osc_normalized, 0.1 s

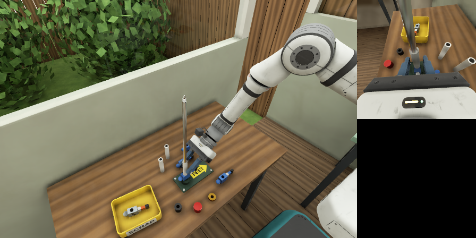R 528 416 101, -7 82 -57, 100 8 0, 34. Camera 174 643 751, 64 -37 -68, -52 -85 -3

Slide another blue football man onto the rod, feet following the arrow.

[0.005, -0.082, 0.022, 0.000, 0.000, 0.000, 0.13]
